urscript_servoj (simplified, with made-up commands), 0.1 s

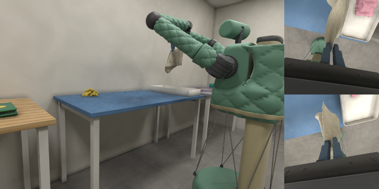R joints 126 33 -95 97 128 -104 -114, 674 -83 1272, -13 -1 -99, 1 -100 1, 8. L joints 127 22 -85 108 -60 96 -91, 555 -82 1273, 13 0 -99, 1 -100 0, 9. Torso joints 546. Base. Camera -325 1282 1040, 71 -69 -14, -69 -72 4
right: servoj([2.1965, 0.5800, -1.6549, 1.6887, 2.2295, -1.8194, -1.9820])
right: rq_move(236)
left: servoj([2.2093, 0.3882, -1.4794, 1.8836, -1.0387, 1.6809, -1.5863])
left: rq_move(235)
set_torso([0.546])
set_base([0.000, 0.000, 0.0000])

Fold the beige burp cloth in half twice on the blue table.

right: servoj([2.1958, 0.5847, -1.6553, 1.6893, 2.2272, -1.8197, -1.9857])
right: rq_move(241)
left: servoj([2.2085, 0.3831, -1.4800, 1.8800, -1.0378, 1.6802, -1.5852])
left: rq_move(240)
set_base([-0.009, 0.058, -0.0008])
